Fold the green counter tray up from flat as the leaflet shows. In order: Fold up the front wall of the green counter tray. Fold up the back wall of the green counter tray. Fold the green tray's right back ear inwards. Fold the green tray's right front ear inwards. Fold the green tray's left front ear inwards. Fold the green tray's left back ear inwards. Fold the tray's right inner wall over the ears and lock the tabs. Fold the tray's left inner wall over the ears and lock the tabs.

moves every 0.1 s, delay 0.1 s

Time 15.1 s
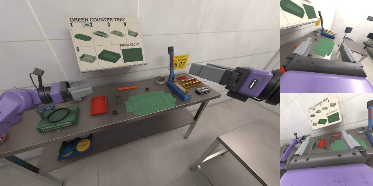C537 R544530318439507579578523558094e634566226 L442562343581507558558496419094e369591240

hold
R500498500 L500498500
R500492500e500493500 L500493500e500493500
R500484500e500485500 L500485500e500485500
R500477500e500478500 L500477500e500478501
R500473499e500475501 L500472499e500475502
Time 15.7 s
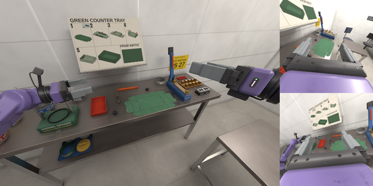C537 R544529318439507579578523558094e634564226 L442561343581507558558496419094e368590240

R500472500e500474501 L500471500e500474501
R500474500e500474500 L500473500e500474500
R500474500e500474500 L500474500e500475500
R500475500e500475499 L500476500e500475499
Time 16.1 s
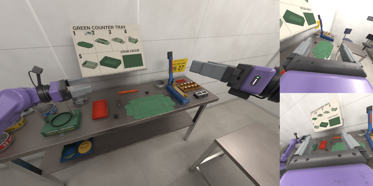C537 R544528318439507579578523558094e634564227 L442560343581507558558496419094e368589241

R500476500e500476500 L500476500e500476500
R500477500e500477500 L500477500e500476500
R500477500e500477500 L500476500e500477500
R500477500e500477500 L500477500e500477500
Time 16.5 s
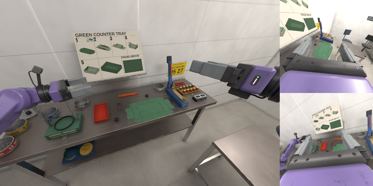C537 R544528318439507579578523558094e634564227 L442560343581507558558496419094e368589241

R500477500e500478500 L500478500e500478500
R500481500e500480499 L500481500e500480499
R500488500e501485498 L500488500e500483498
hold
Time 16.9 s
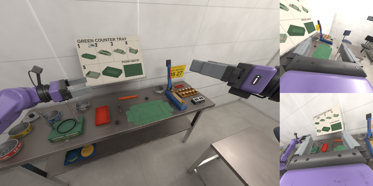C537 R544528318439507579578523558094e634564226 L442560344581507558558496419094e368589241

hold
hold
L500499500
hold
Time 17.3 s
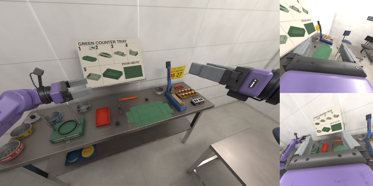C537 R544530318439507579578523558094e634566226 L442561343581507558558496419094e368591240

hold
R507520502498495494500
R514542504495491488500
R520557506493487484500
R520559506493486483500
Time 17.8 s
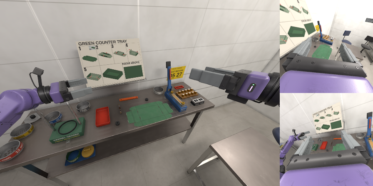C537 R548539319435516574576518563094e635570224 L442561343581507558558496419094e369591240

R520559506493486483500
R519559506494486483500
R520559506494487483500
R520559506493487483500
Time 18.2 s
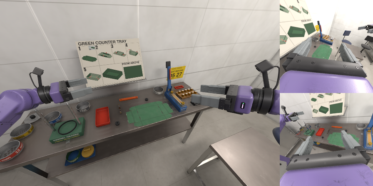C537 R555561321428536560566509574094e635574223 L442561343581507558558496419094e368591240

R521559505493487482500
R521558505493486482500
R521558505493486482500
R522558506493487483500
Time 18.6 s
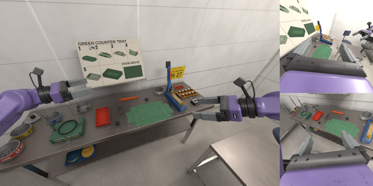C537 R562582323429556543554502584094e635574226 L442561343581507558558496419094e368591240

R522558506493487483500
R523558505494487483500
R523558505494487482500
R522554505494488483500
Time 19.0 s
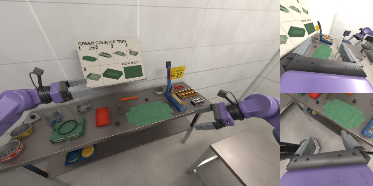C537 R571604325437573527539500592094e634571233 L442561343581507558558496419094e368591240

R515536503495492488500
R507517501
hold
hold
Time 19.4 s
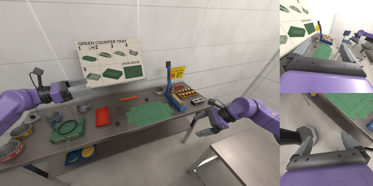C537 R575616326445582517530500595094e633570237 L442561343581507558558496419094e368590240

R500499500
hold
hold
hold
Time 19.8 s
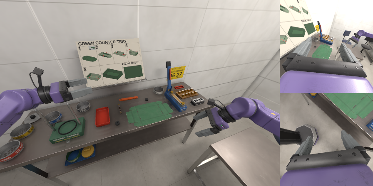C537 R576616326445582517530500595094e633570237 L442561343581507558558496419094e368591240

R500499501
hold
hold
hold
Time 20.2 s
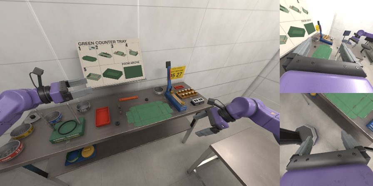C537 R576616327445582517530500595094e633569238 L442561343581507558558496419094e368591240

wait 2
L502498500
L505494500502501499500
L511488501505502497500
L517482502507502495500e499490507
Re501502500 L522477503509502494500e499484512
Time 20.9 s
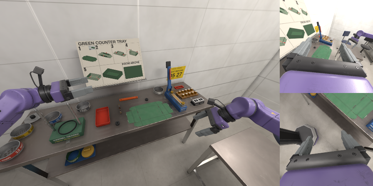C537 R576616327445582517530500595094e633569238 L445558344582503557557498418094e368589242

L526475505510502493500e499481514
L529473508511500491500e500481519
L532474513510497491500e502480523
L533479517507494491500
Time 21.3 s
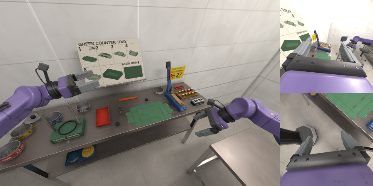C537 R576617327446582517530500595094e633570238 L454549346583488555555503417094e368582249

L534487521504492493500
L536499525500489496500
L538514527495487501500
L540531526490487506500e513487538
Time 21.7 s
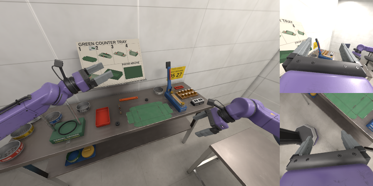C537 R576617327446582517530500595094e633570238 L467546354575480563564502423094e371574261

L542547521486488511500e516491539
L544565512482491518500e520494540
L545575499479495524500e521494538
L545583485477500528500e524498538
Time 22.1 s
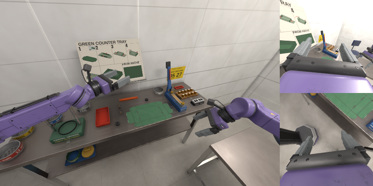C537 R576616326446582517530500595094e633570238 L483564361567504574574500433094e378571275

L542585470476506530500e524502535
L538582457477511530500e524504532
L532574448478515529500e522505528
L526563443479518526500e522506525
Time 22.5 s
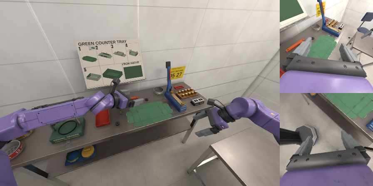C537 R575616326446582517530500595094e633570238 L498594350562549561567506426094e386572287

L519552443481519523500e520506521
L513540447484518518500e517505516
L508529456487516514500e513504512
L505519467490512510500e509504509
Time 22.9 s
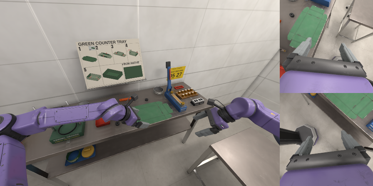C537 R575616326445582517530500595094e633570238 L505613330556576533547504412094e392574294

L503511480494508506500e507503506
L501505491
hold
hold
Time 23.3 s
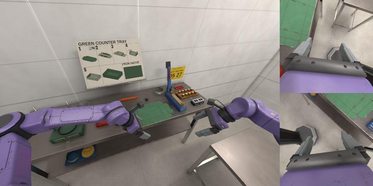C537 R575616326445582517530500595094e633570238 L506617323553582522539500408094e394575295

hold
B501500496
B503500487
B506500473
R501501500 B508500460
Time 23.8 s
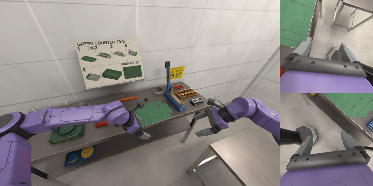C537 R576616327446582517530500595094e634570237 L506616323553582522539500408094e396575297

R502501499 L502500500 B511499448
R502500499 L502500500 B513499439
B515499431
R501500500 B516499426
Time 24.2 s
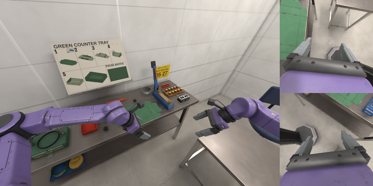C537 R576616326446582517530500595094e634570235 L506616323553582522539500408094e397575299

L501500500 B517499422
B517499422
B517499424
B516499428
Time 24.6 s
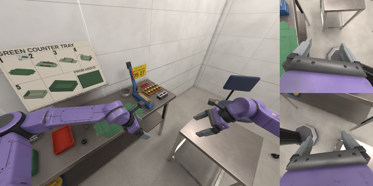C537 R576616326445582517530500595094e634570234 L506617323553582522539500408094e397575299

B514499434
B512499443
L499499499 B510499454
B508500466
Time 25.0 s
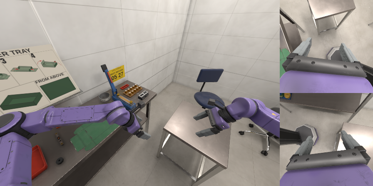C537 R576616326445582517530500595094e634571236 L506617323553582522539500408094e396574297

R498500500 L498500500 B505500479
L498500500
R498499500 B501500505
B502500516
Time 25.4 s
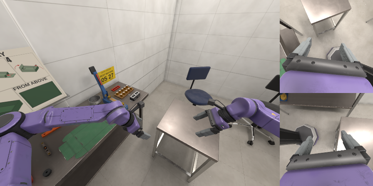C537 R576616326445582517530500595094e633570238 L506617323553582522539500408094e394575295

R499499501 B505500528
R499500502500499500500 L498500501 B507500538
R498501502 B509500548
B511500556
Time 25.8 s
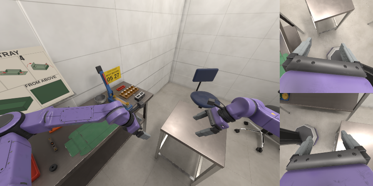C537 R575616327445582517529500596094e632570241 L506616323553582522539500408094e392575294

R498500500 B513500564
B513501570
B514501576
L499500500 B515501579
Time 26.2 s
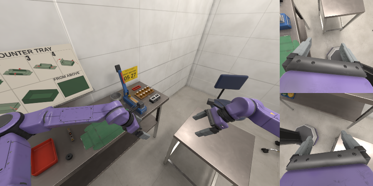C537 R575616327445582517529500596094e632570243 L505616323553582522539500408094e392575293

R499499500 B516501582
B516501584
B516501584
L499500500 B515501581
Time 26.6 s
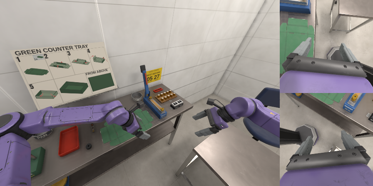C537 R575616327445582517529500596094e632570243 L505616323553582522539500408094e391575292

B515501578
B514501573
B513501567
B511501560
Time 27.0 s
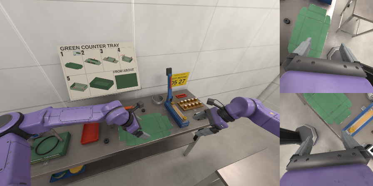C537 R575616327445582517529500596094e633570242 L505616323553582522539500408094e392575293

L501500499 B510501551
R501500499 B508500541
B506500531
R502500499 B504500521
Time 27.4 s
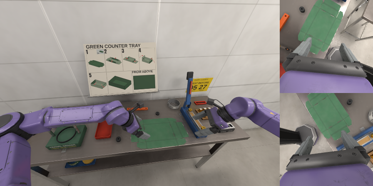C537 R575616327445582517529500596094e633570240 L506617323553582522539500408094e393575294

L501499499 B502500511
R501499498
hold
L501500500
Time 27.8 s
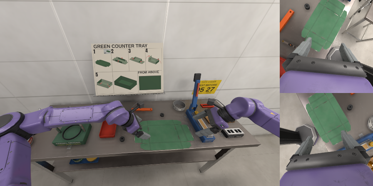C537 R575616326445582517529500596094e633570238 L506616323553582522539500408094e394575295

hold
hold
hold
R500500500
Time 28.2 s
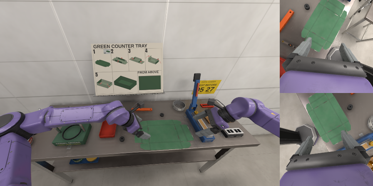C537 R575616326445582517529500596094e633570238 L506617323553582522539500408094e394575295

hold
hold
R483510491499496500472 L512510508500504500477
R467520483498492499460 L525520515500508500460
R456529477497490499460 L534527521500511501462
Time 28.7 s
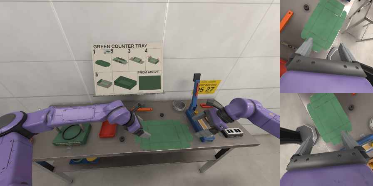C537 R570619324445582514525501597062e633570239 L510620326554582520535500406056e398576298

R455530477497490499460 L534528522500511501469
R455531476497490500460 L534529522500511500500
R455530476497489500476 L533530520500511500493
R456531476497489500500 L532530520500511500500
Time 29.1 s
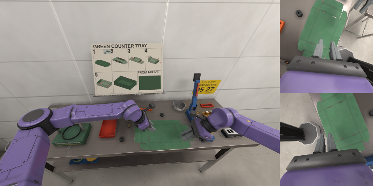C537 R554631315445583503512504599000e631570245 L522630333555583512521500402018e411580306

R458534477497489499500 L531532519500511500500
R462538479497490499500 L528536518500511500500
R468539482497490500500 L523537514501510500500
R479527489 L514526509501507500500
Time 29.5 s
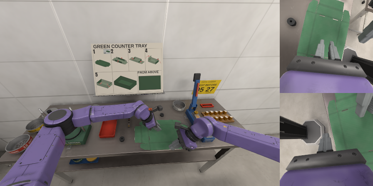C537 R539644307446584492498509600000e627571257 L533643340556583503507499400018e424587309

R491513495 L506512504
hold
hold
hold
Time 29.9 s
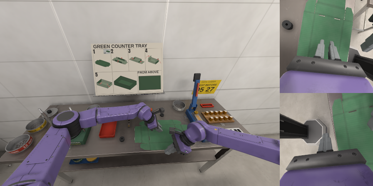C537 R537647306446583490496509600000e626572259 L534646341556583502504500400018e426589310

L506515500
R500501501 L511528500
R500502500 L511532499
L505522500
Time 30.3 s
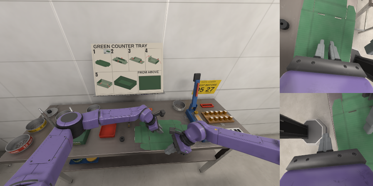C537 R537648306446583490496509600000e626572259 L537654341556583502504500400018e429592310

R500502499 L501514500
L499510500
R500502500 L499511500
R501503502 L498511499
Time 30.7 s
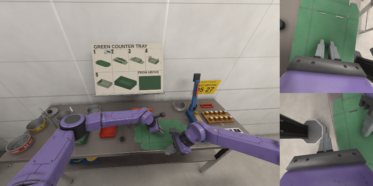C537 R537648306446583491496509600000e626572260 L538655342557582503504501400018e430594311

R501503502 L494511496
R500503501 L490511493
L485511489
R499501500 L483511488
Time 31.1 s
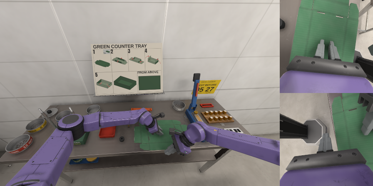C537 R537649306446583491496509600000e625573260 L535655340557582504505501400018e426594310

R499501501 L482511488
R500502501 L484511489
R500502501 L488511491
R500502501
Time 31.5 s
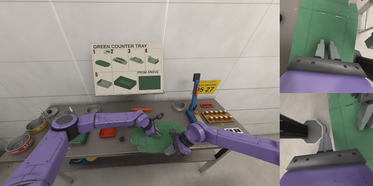C537 R537650306446583490496509600000e625573260 L531655337558582504505502400018e421593309

R499502501 L496511498
L499511500
hold
hold
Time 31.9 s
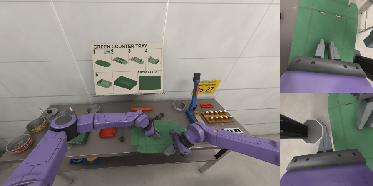C537 R537650306446583491496509600000e626573260 L531655337557582503505501400018e422593309

R501501502
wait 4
R500501502
hold
R500502502
hold
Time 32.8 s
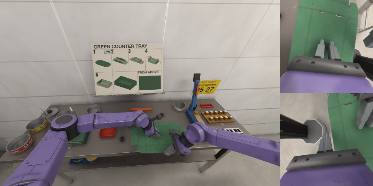C537 R537650306446583491496509600000e626573260 L531655337557582503505501400018e422593309

hold
hold
R501509502500499500500
R502517503
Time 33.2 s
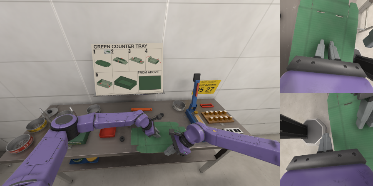C537 R537651306446583491496509600000e625573261 L531655337557582503505501400018e422593309

R502520503
R501516503
R501509505
R500504507
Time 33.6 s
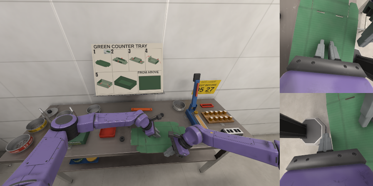C537 R538657307446583490495509600000e624576262 L531655337557582503505501400018e422593309

R500501510
R499500510
R500499508
R500498507
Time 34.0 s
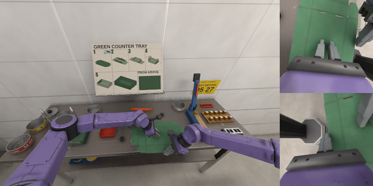C537 R537657309446583489495509599000e623576264 L531655337557582504505501400018e422593309

R500496506 L500511500
R500494506501500500500
R500492506502500501500
R500490507503500502500
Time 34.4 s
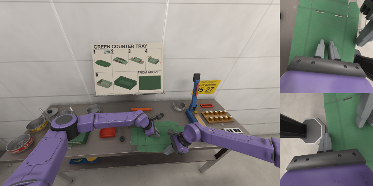C537 R537655309446583489495509599000e624575264 L531655337557582503505501400018e422593309

R500488508504501503500
R501486509505501504500
R501486510506500505500
R501487512506500505500
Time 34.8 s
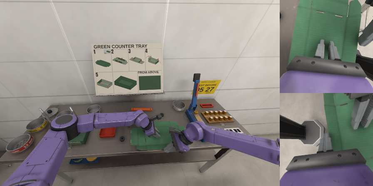C537 R537650311442581494495504600000e625575261 L531655337557582503505501400018e423593309

R500490515504500504500
R500492518502501504500
R500494522501501504500
R500498524501500504500
